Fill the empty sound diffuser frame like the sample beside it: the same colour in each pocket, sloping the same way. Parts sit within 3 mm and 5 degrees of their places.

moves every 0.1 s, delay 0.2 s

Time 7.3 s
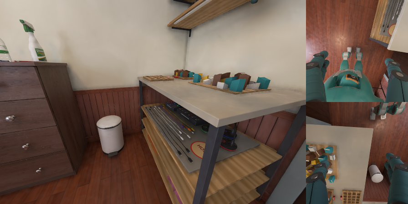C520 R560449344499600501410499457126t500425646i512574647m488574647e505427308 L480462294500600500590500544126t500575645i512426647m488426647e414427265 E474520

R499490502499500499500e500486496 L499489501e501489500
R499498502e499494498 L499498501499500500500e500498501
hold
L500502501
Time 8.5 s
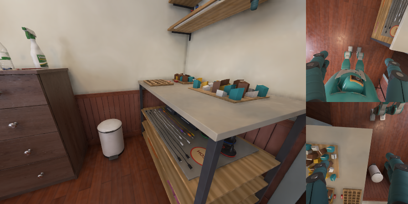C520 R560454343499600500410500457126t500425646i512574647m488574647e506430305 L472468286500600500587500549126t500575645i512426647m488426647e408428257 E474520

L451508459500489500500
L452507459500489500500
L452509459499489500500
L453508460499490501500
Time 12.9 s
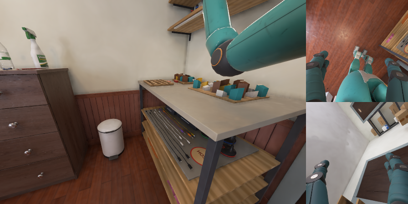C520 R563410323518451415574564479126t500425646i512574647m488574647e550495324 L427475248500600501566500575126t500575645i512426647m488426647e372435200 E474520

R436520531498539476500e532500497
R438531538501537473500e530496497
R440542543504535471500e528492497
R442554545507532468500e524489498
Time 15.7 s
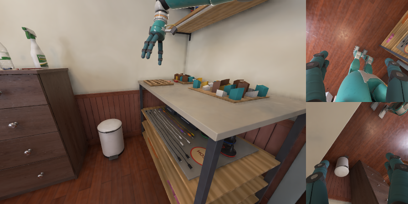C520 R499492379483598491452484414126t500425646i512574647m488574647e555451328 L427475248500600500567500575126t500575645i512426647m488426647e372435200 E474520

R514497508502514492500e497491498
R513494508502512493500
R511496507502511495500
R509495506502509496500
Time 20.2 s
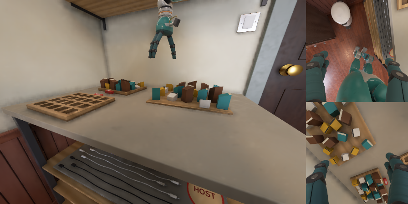C520 R510488386500600500422500438126t500425646i512574647m488574647e555444325 L427475248500600500566500575126t500575645i512426647m488426647e375435198 E474520

B547537496
B545536497
B543534497
B540532497
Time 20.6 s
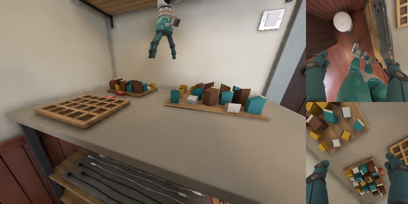C520 R510488386500600500422500438126t500425646i512574647m488574647e555444325 L427475248500600500567500575126t500575645i512426647m488426647e375435198 E474520

B537529497
B532525498
B526520498
B519515499
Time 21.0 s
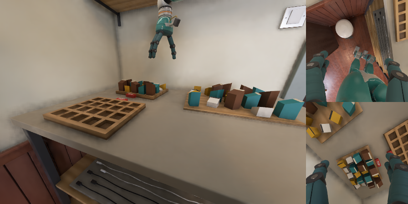C520 R510488386500600500422500438126t500425646i512574647m488574647e555444325 L427475248500600500567500575126t500575645i512426647m488426647e374435199 E474520

B513511499
R502499499 B506505500
hold
hold
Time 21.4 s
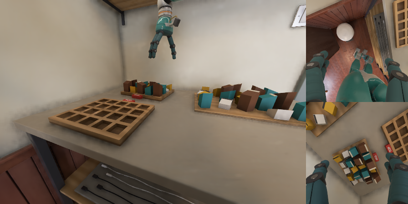C520 R510488386500600500422500438126t500425646i512574647m488574647e553444326 L427475248500600500567500575126t500575645i512426647m488426647e373435200 E474520

hold
hold
hold
hold
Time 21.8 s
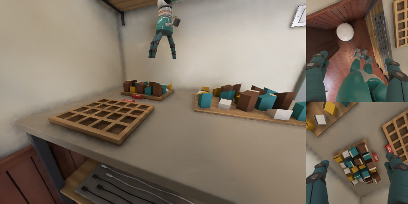C520 R510488386500600500422500438126t500425646i512574647m488574647e552444326 L427475248500600500566500575126t500575645i512426647m488426647e372435200 E474520

hold
R510500496500499500500
R521500493500498500500
R533500489500496500500
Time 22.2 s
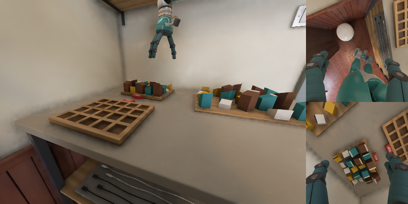C520 R511488386500600500422500438126t500425646i512574647m488574647e553444326 L427475248500600500567500575126t500575645i512426647m488426647e372435200 E474520

R541501486500495500500
R550501483500493500500
R556501480499492500500
R559501479499491500500
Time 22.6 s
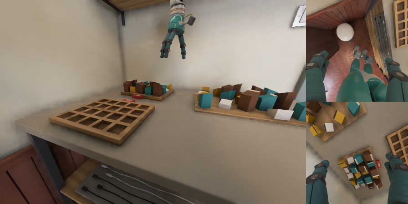C520 R526488381500600501426501433126t500425646i512574647m488574647e569443324 L427475248500600500567500575126t500575645i512426647m488426647e372435200 E474520

R559501479499491500500
R559501479500491500500
R559501479500490500500
R559501480499490500500
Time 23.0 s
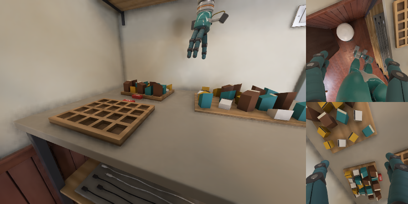C520 R551489372500600500435500424126t500425646i512574647m488574647e593443315 L427475248500600500567500575126t500575645i512426647m488426647e372435200 E474520

R559501480499491500500
R558501479500491500500
R558501479500491500500
R559501479499491499500
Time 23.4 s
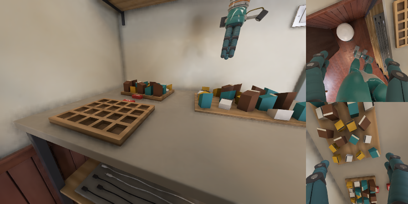C520 R576489364500600500447500415126t500425646i512574647m488574647e610443301 L427475248500600500567500575126t500575645i512426647m488426647e372435200 E474520

R558501480499491499500
R551501482500493500500
R543501485500495500500e512502477
R532500489500496500500
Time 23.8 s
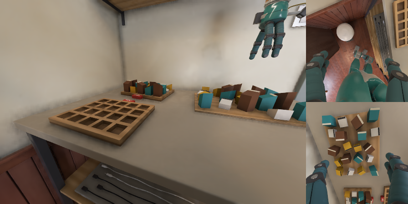C520 R601490355500600500458500409126t500425646i512574647m488574647e621441285 L427475248500600500566500575126t500575645i512426647m488426647e372435200 E474520

R521500493500497500500
R511500497
R503500499
hold
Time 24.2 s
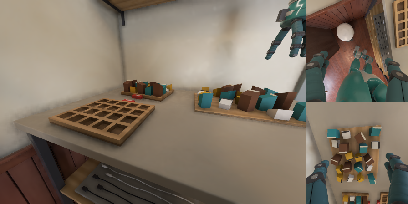C520 R613490351499600500463500407126t500425646i512574647m488574647e624442277 L427475248500600500566500575126t500575645i512426647m488426647e372435200 E474520

hold
R503509497500496499500t500504500i500496500m500496500
R506519494500490499500t500512500i500488500m500488500
R510529490500482500500
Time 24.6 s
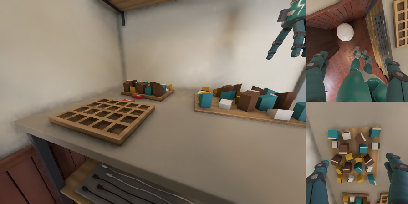C520 R613490350500600500464500407126t500425646i512574647m488574647e625442277 L427475248500600500567500575126t500575645i512426647m488426647e372435200 E474520

R512535488500477500500t500510499i500489499m500489499
R513538487500475500500t500507500i500489500m500489500
R512536489500477500500t500506500i500489500m500489500
R509528492500483500500t500506500i500488500m500488500e503504494
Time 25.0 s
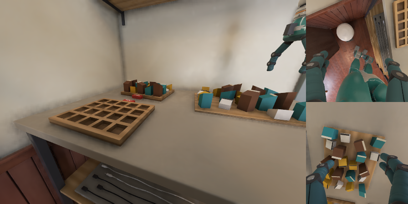C520 R618503346500600500490500400104t500439646i512559647m488559647e626442273 L427475248500600500567500575126t500575645i512426647m488426647e372435200 E474520

R504520496500490500500t500506500i500489500m500489500
R502510498501495500500t500507500i500488500m500488500
R501503499t500508500i500488500m500488500
R500500500500500500500t500509500i500488500m500488500
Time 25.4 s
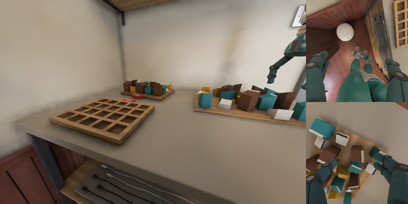C520 R621514343500600500513500401083t500446646i512546647m488546647e627443270 L427475248500600500567500575126t500575645i512426647m488426647e372435200 E474520

Rt500509500i500495500m500495500
Rt500509500i500495500m500495500
Rt500509500i500496500m500496500
Rt500503500i500499500m500499500
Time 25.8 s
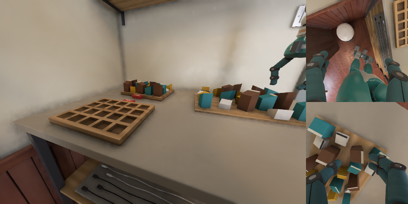C520 R621515343500600500513500401061t500456646i512535647m488535647e627443270 L427475248500600500566500575126t500575645i512426647m488426647e372435200 E474520

Rt500503499i500495499m500495499
Rt500501500i500499500m500499500
Rt500505500
Rt500505500
R501506500t500501500i500499500m500499500
R501516501499500501500t500502500i500501500m500501500
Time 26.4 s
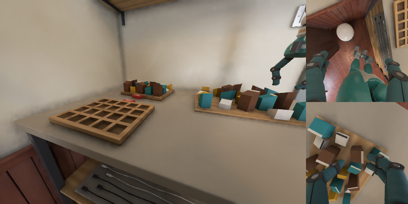C520 R621514343500600500513500401050t500463646i512531647m488531647e627443270 L427475248500600500567500575126t500575645i512426647m488426647e372435200 E474520

R501521501t500502500i500500499m500500499
R500520501i500501500m500501500
R499515500
R500511500
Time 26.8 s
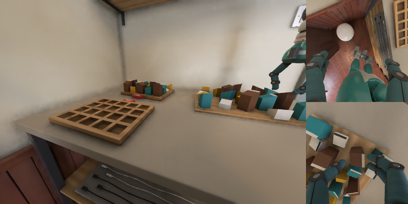C520 R621520343499600499513499401047t500467646i512531647m488531647e627443272 L427475248500600500567500575126t500575645i512426647m488426647e372435200 E474520

R500506500
R500502500i500499500m500499500
hold
hold
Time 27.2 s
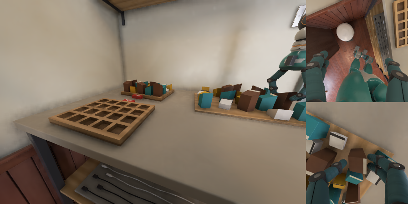C520 R621525344499600499513499401047t500468646i512532647m488532647e626443273 L427475248500600500567500575126t500575645i512426647m488426647e372435200 E474520

R500500500t500502500i500498500m500498500
Rt500505500i500495500m500495500
Rt500505500i500495500m500495500
Rt500505500i500495500m500495500
Rt500505500i500495500m500495500
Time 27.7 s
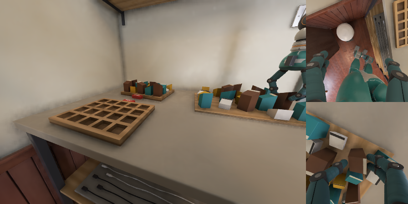C520 R621525343499600499513499401041t500471646i512528647m488528647e627443273 L427475248500600500567500575126t500575645i512426647m488426647e372435200 E474520

Rt500502500i500495500m500495500
Rt500503499i500498499m500498499
Rt500507498i500496499m500496499
Rt500511497i500493498m500493498
R500493500
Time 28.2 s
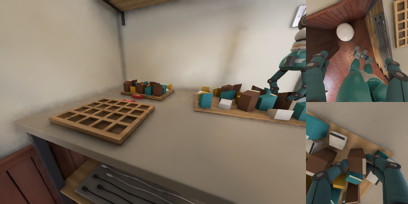C520 R621525343499600499513499401035t500473646i512525647m488525647e627443273 L427475248500600500567500575126t500575645i512426647m488426647e372435200 E474520

R500482500t500511497i500492498m500492498
R500470500e503501492
R500460500i500491498
R493453500500501500500
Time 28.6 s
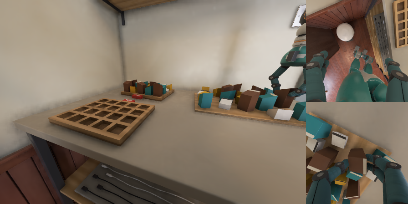C520 R621520343499600499513499401034t500475646i512525647m488525647e627443272 L427475248500600500567500575126t500575645i512426647m488426647e372435200 E474520

R484452500500502500500
R467464500500503500500
R450481500500505500500e497501510
R440495501499506500500e496503516
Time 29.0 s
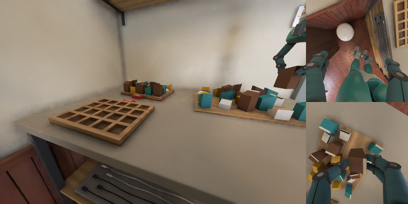C520 R616501343499600500511500401033t500475646i512525647m488525647e627442269 L427475248500600500567500575126t500575645i512426647m488426647e372435200 E474520

R438501501500506500500
R438504501500506501500
R438506500500507501500
R438507500500507501500
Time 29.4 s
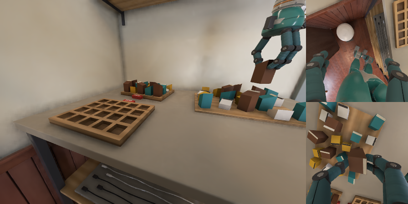C520 R591499343500600500503500400033t500475646i512525647m488525647e625442275 L427475248500600500566500575126t500575645i512426647m488426647e372435200 E474520

R439507500500507500500
R439506500499507500500
R438506500499508501500
R438506500500508501500
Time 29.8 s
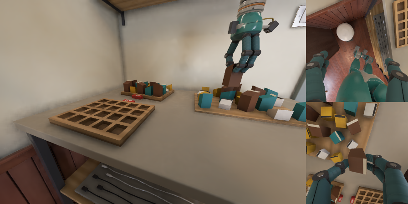C520 R565501343500600500493500400033t500475646i512525647m488525647e619442288 L427475248500600500567500575126t500575645i512426647m488426647e372435200 E474520

R439506500500507500500e466502537
R439506500500507500500
R438505501501508501500
R438506500500507501500
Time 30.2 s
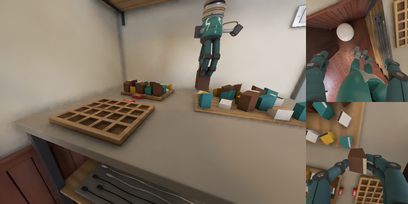C520 R539504343500600499482499402033t500475646i512525647m488525647e606443305 L427475248500600500567500575126t500575645i512426647m488426647e372435200 E474520

R439507500500507500500
R439509500500507500500e447503525
R440510500500506501500e446502520
R446512500501505501500
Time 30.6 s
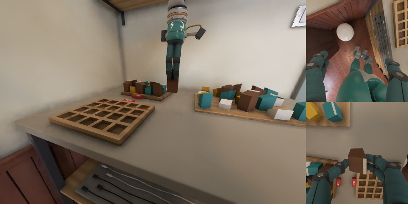C520 R512507343501600500472500404033t500475646i512525647m488525647e586445319 L427475248500600500567500575126t500575645i512426647m488426647e372435200 E474520

R455516500501504500500
R468517500500503500500
R481517500500502501500
R492514500
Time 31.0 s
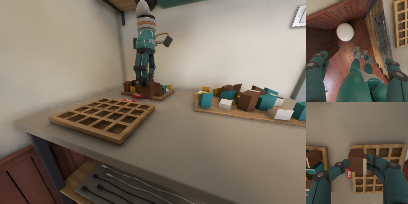C520 R491512343501600500465500406033t500475646i512525647m488525647e565447326 L427475248500600500567500575126t500575645i512426647m488426647e372435200 E474520

R498511500
R500506500
hold
hold
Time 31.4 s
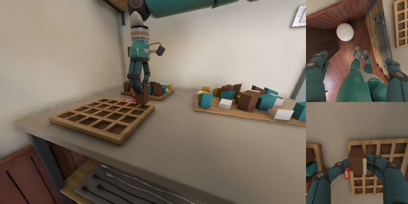C520 R487518343500600500464500407033t500475646i512525647m488525647e560451327 L427475248500600500567500575126t500575645i512426647m488426647e372435200 E474520

R503500500
R505501499500501500500
R504504499
R502507500
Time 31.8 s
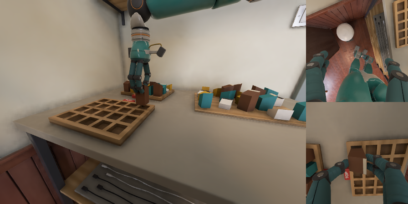C520 R488518343500600500464500407033t500475646i512525647m488525647e561451327 L427475248500600500567500575126t500575645i512426647m488426647e372435200 E474520

R500508500
R500507500
R500505500
R500505500
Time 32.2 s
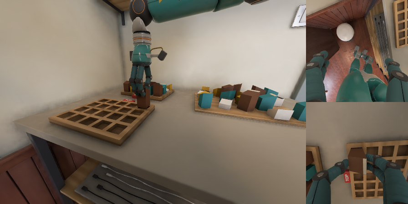C520 R488521343500600500463500407033t500475646i512525647m488525647e561452328 L427475248500600500566500575126t500575645i512426647m488426647e372435200 E474520

R500507500
R500508500
R500505500
hold
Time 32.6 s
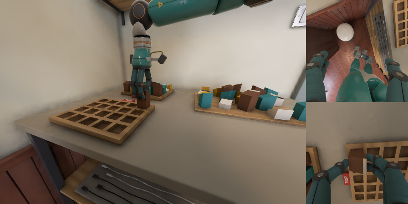C520 R489524343500600500463500407033t500475646i512525647m488525647e561453328 L427475248500600500566500575126t500575645i512426647m488426647e372435200 E474520

hold
Rt500505499i500496499m500496499
Rt500501500i500499500m500499500
Rt500498500i500502500m500502500
Rt500497500i500503500m500503500
Rt500496500i500504500m500504500
Rt500495500i500505500m500504500
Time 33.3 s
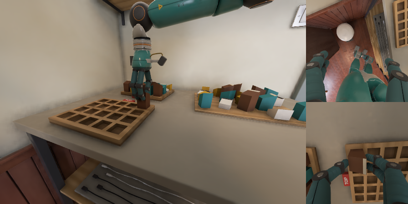C520 R488525343500600500463500407036t500473646i512526647m488526647e561454328 L427475248500600500567500575126t500575645i512426647m488426647e372435200 E474520

Ri500503500
Rt500498500
hold
hold
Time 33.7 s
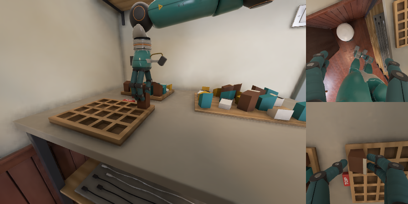C520 R488525343500600500463500407046t500468646i512531647m488530647e561454328 L427475248500600500567500575126t500575645i512426647m488426647e372435200 E474520

R500495500
R500485500
R504475502
R513468504500499500500
R527470508
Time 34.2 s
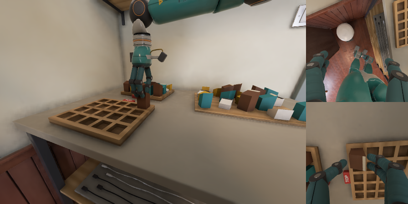C520 R489521343500600500463500407046t500468646i512531647m488531647e561453328 L427475248500600500567500575126t500575645i512426647m488426647e372435200 E474520

R544478514500499500500
R554487518500498500500e543492488
R558493520500498499500e543493484
R558496519500498499500
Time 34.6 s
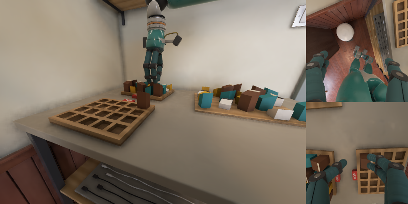C520 R503509347499600500464500407046t500468646i512531647m488531647e572448325 L427475248500600500567500575126t500575645i512426647m488426647e372435200 E474520

R559498519500498500500
R559499519500498500500
R559499519500498499500
R558499519500498499500
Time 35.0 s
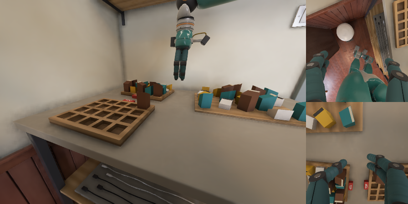C520 R528508356499600500467500405046t500468646i512531647m488531647e590446317 L427475248500600500567500575126t500575645i512426647m488426647e372435200 E474520

R558498519500498500500
R558498519500498500500
R559499519500498499500
R559501519500498499500
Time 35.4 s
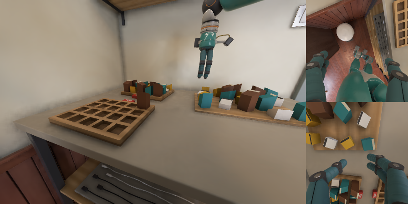C520 R553507364499600500470500405046t500468646i512531647m488531647e602446309 L427475248500600500567500575126t500575645i512426647m488426647e372435200 E474520

R558503519500498499500
R553506518501498500500
R546510515
R534513511501499499500e500501501
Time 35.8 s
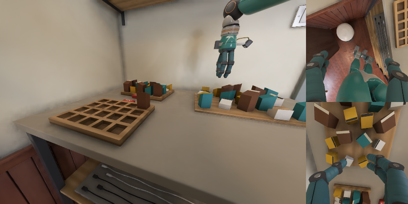C520 R577508372499600499473499404046t500468646i512531647m488531647e608447305 L427475248500600500567500575126t500575645i512426647m488426647e372435200 E474520

R519515507500499499500
R508512503
hold
hold
